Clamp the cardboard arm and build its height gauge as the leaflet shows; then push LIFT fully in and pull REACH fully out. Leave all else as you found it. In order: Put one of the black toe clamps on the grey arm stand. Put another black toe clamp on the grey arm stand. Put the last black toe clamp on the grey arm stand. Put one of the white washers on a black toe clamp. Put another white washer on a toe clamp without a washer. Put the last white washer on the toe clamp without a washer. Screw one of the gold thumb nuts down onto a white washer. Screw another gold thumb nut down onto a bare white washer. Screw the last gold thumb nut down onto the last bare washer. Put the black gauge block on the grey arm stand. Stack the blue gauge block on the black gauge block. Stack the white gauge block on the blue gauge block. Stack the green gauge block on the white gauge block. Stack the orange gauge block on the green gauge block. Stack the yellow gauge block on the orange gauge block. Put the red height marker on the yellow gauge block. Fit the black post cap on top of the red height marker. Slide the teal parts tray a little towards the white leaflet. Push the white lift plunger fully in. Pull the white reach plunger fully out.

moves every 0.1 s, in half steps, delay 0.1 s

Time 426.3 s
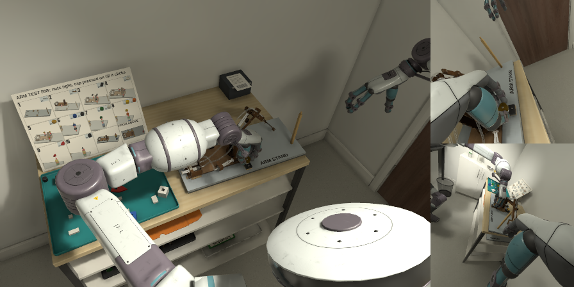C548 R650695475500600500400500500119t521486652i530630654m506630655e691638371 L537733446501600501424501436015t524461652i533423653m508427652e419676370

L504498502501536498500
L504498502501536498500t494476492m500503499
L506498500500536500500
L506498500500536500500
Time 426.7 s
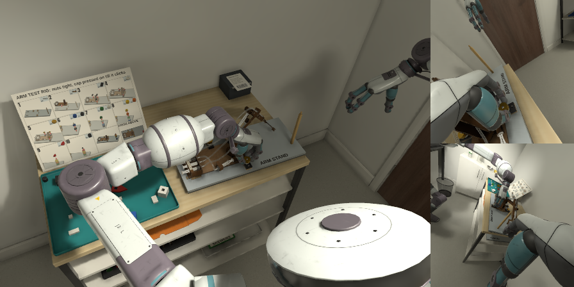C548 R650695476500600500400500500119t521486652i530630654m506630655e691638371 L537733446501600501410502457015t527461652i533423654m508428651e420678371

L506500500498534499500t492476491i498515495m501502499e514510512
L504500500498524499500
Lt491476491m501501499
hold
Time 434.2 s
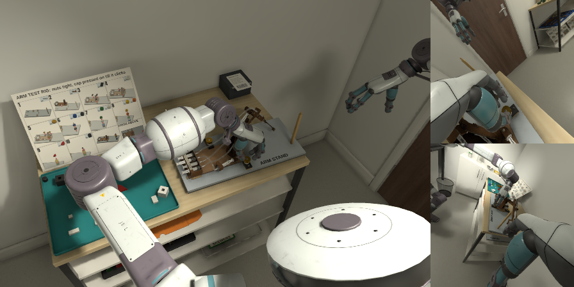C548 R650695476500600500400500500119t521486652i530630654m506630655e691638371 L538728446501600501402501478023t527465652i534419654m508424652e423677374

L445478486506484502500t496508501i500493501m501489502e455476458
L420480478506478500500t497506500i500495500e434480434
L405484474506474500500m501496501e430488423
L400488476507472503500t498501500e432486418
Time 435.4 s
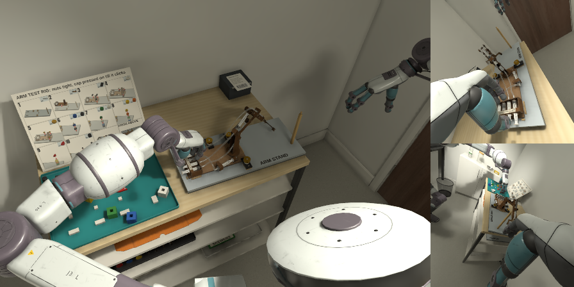C548 R650695476500600500400500500119t521486652i530630654m506630655e691638370 L480721433489599512429501429041t521473653i534411655m509411655e390670328

L400498480506472507500e479502426
L399500482505472509500
L399502482503472508500
L400504485503472508500
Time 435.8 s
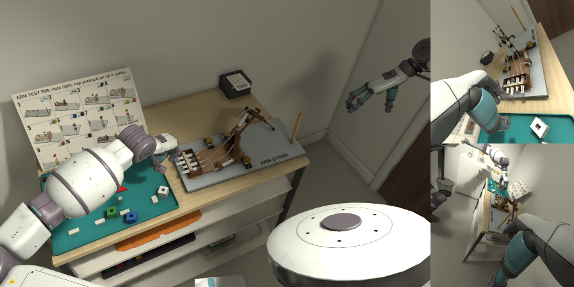C548 R650695475500600500400500500119t521486652i530630654m506630655e691638370 L458721429482597513446501416041t521473653i534411655m509411655e385671311

L400504485502470510500
L399504487502470510500
L399504487502472510500
L399506489502472510500
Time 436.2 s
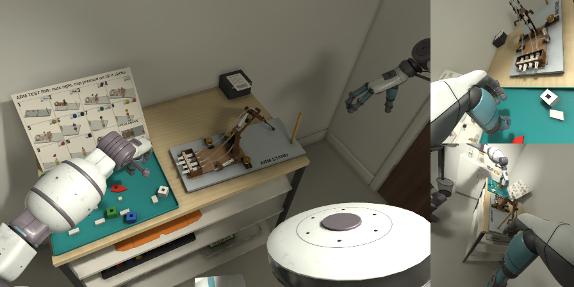C548 R650695476500600500400500500119t521486652i530630654m506630655e691638370 L435721426474596510466501406041t521473653i534411655m509411655e383673298

L398506490501472509500
L397508492501472509500
L399508493502472510500
L398510495501472509500
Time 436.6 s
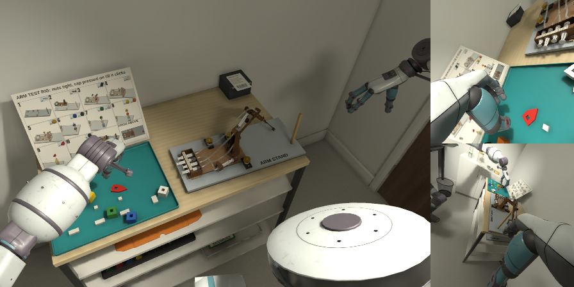C548 R650695476500600500400500500119t521486652i530630654m506630655e691638370 L412723423467594505487501401041t521473653i534411655m509411655e382674290

L399510497501472509500
L403512499501472509500
L407514500498474510500
L414512504499478508500
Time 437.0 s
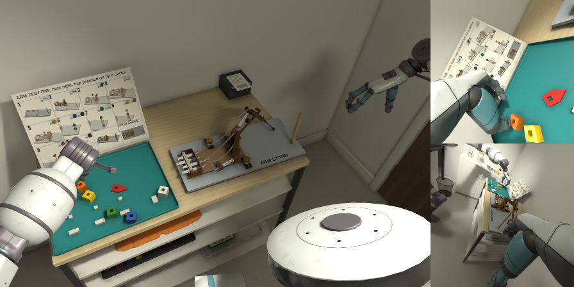C548 R650695476500600500400500500119t521486652i530630654m506630655e691638370 L390725422462592497508501400041t521473653i534411655m509411655e382675287

L427512504499480508500
L439512505500482506500
Re500502500 L450510505500486506500e501494513
L461508506500490506500
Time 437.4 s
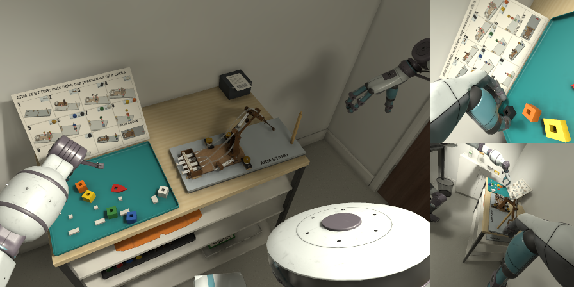C548 R650695476500600500400500500119t521486652i530630654m506630655e691638370 L374728423459591491522500403041t521473653i534411655m509411655e382675289

L467504506500490504500
L477506503
L484504502499496502500
L491502501
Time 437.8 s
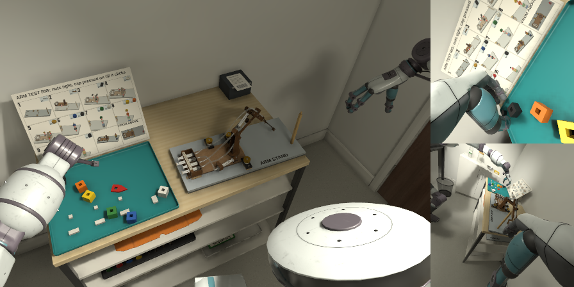C548 R650695476500600500400500500119t521486652i530630654m506630655e691638370 L368729424458590488528500404041t521473653i534411655m509411655e382674291

L496502500
hold
hold
hold
L498508506499496502500
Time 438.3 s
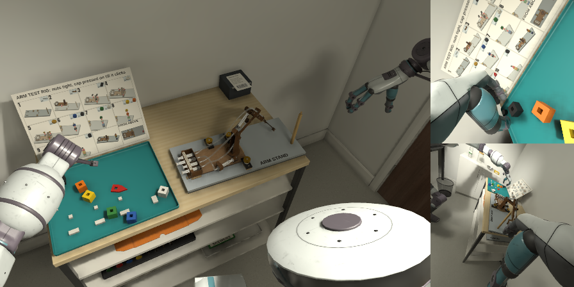C548 R650695476500600500400500500119t521486652i530630654m506630655e691638371 L367729424457590487529500404041t521473653i534411655m509411655e382675291

L496516509501492503500
L499528508
L501536503
L500536500
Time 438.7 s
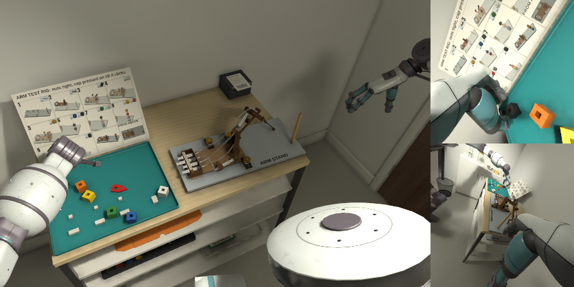C548 R650695476500600500400500500119t521486652i530630654m506630655e691638370 L367734425457589486532501405041t521473653i534411655m509411655e382675294

L500530500
L500522500
L501516498
hold
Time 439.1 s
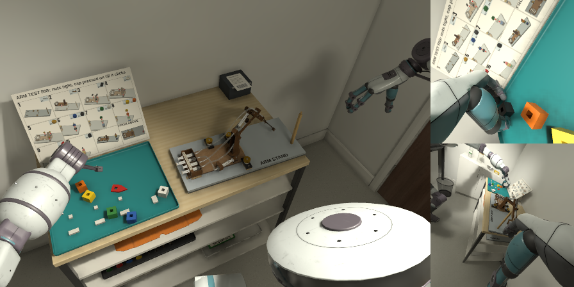C548 R650695476500600500400500500119t521486652i530630654m506630655e691638370 L367740425457589486532501405041t521473653i534411655m509411655e382676294

L500502500
Lt500498500i500502500m500502500
Lt500495500i500505500m500505500
Li500505500m500505500
Lt500496500i500505500m500505500
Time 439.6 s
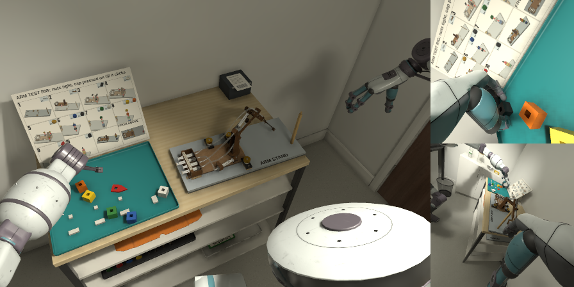C548 R650695476500600500400500500119t521486652i530630654m506630655e691638370 L367740425457589486532501405038t521471653i534413655m509413655e382676294

Lt500496500i500505500m500505500
Li500505500m500505500
Lt500496500i500506500m500506500
Lt500498499i499501499m500501499
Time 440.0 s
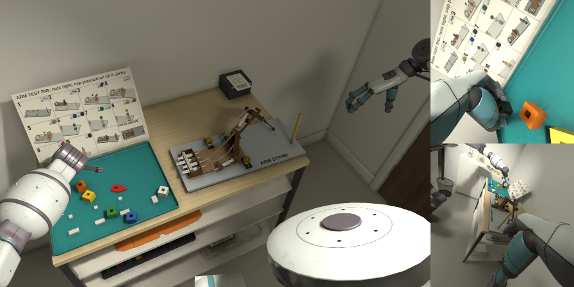C548 R650695476500600500400500500119t521486652i530630654m506630655e691638371 L367740425457589486532501405028t522467653i534419655m509419655e382676294

Lt501492498i499503499m500503498
Lt501486496i499505498m499505497
Lt501486497
Li499507498m499506498
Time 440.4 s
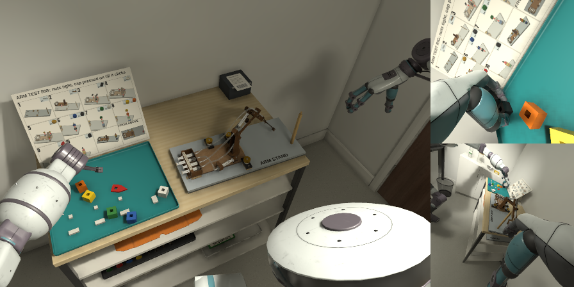C548 R650695476500600500400500500119t521486652i530630654m506630655e691638371 L367740425457589486532501405026t522466653i534420655m509420654e382676294

L500498500
L500494500
L500488500
L500484500
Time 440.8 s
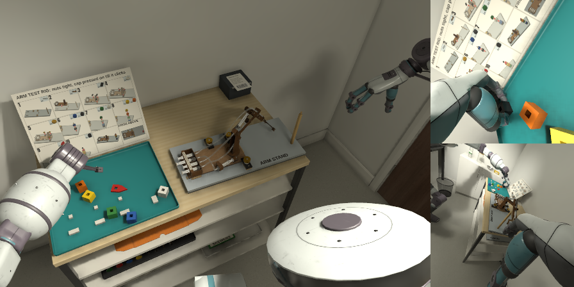C548 R650695476500600500400500500119t521486652i530630654m506630655e691638371 L367740425457589486532501405025t522466653i533420654m509420654e382676294

L500480500
L500470500
L500462500
L500460500
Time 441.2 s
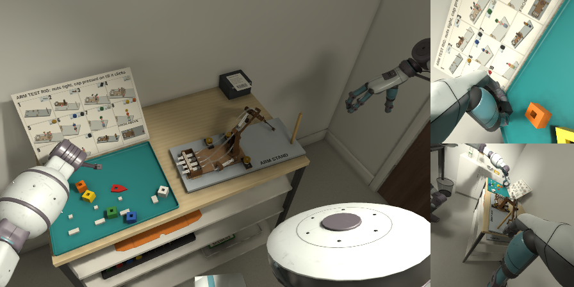C548 R650695476500600500400500500119t521486652i530630654m506630655e691638371 L367735425457589486532501405025t522466653i533420654m509420654e382676294

L500464500
L499478502
hold
L500500500
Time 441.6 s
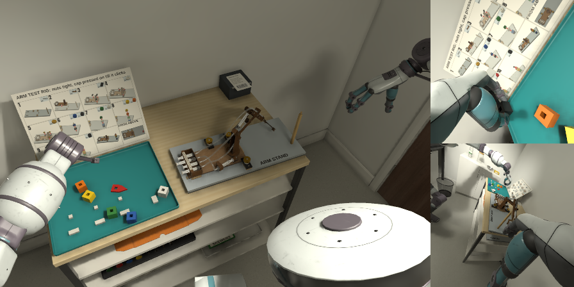C548 R650695475500600500400500500119t521486652i530630654m506630655e691638370 L367728425457589487532501405025t522466653i533420654m509420654e382675293

hold
hold
L527494498500506500500
L558488496500512500500
L583482498500516500500
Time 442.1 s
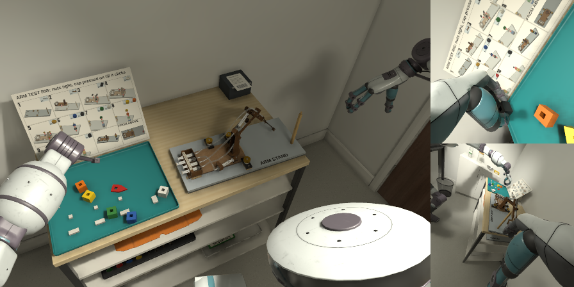C548 R650695476500600500400500500119t521486652i530630654m506630655e691638371 L369727425457589487530501405025t522466653i533420654m509420654e382675293

L596480503498518499500
L603480508498520499500e500492515
L604478510499520497500e500488522
L605476513501520498500
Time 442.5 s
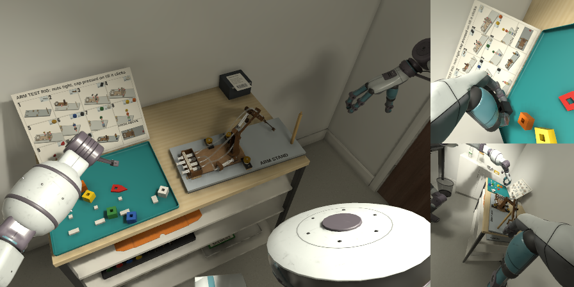C548 R650695475500600500400500500119t521486652i530630654m506630655e691638370 L389723425455589493517501401025t522466653i533420654m509420654e382674294

L604478515500520500500t500487497m500506498
L603478519498520499500
L601478518499520497500
L603480519499520497500e507486546
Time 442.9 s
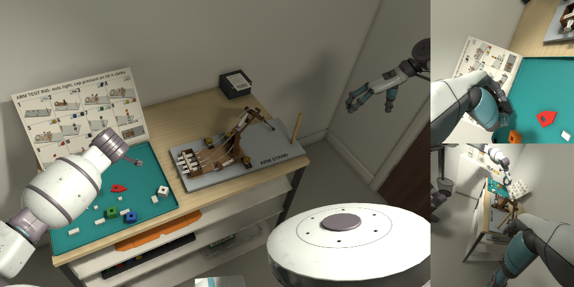C548 R650695475500600500400500500119t521486652i530630654m506630655e691638371 L411718429454589500502501400025t521466653i533420654m509420654e383673301

L600478520500520500500e511484552
L601476522500520500500e513486557
L601478522499520497500e515486558
L601478522499520497500
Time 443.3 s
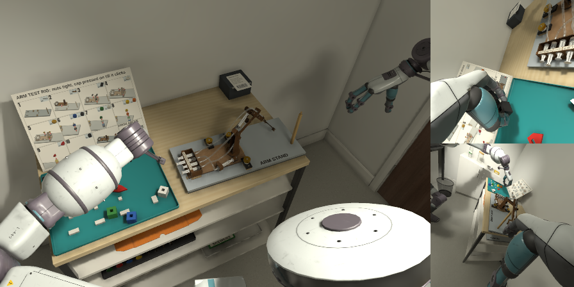C548 R650695475500600500400500500119t521486652i530630654m506630655e691639371 L434713433455589507487501401025t521466653i533420654m509420654e385670312

L601480522501520498500
L599480522500520500500
L599478523500520500500e528480568
L600478524501520498500e531476567
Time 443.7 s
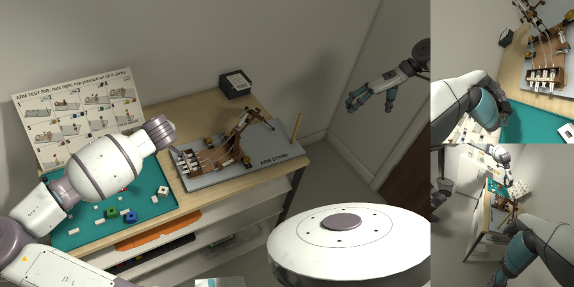C548 R650695476500600500400500500119t521486652i530630654m506630655e691638371 L456709438457589513472501404025t521466653i533420654m509420654e390668326

L600478524499520497500e533484568
L600478524498520499500e535488568
L600478526500520500500e539482568
L600480526501520498500e541482564
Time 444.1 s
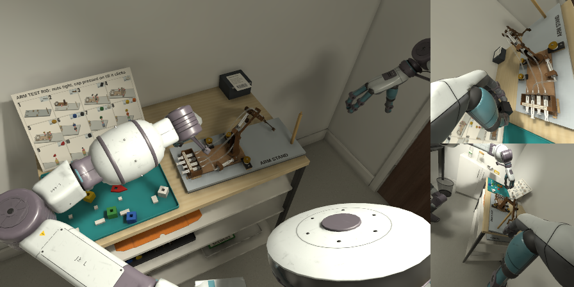C548 R650695476500600500400500500119t521486652i530630654m506630655e691639371 L478704444459589519458500409025t521466653i533420654m509420654e397663341

L600480524501520498500e543484563
L600480526501520498500e546484562
L600478526501522498500e550486562
L600480526500520500500e551486560
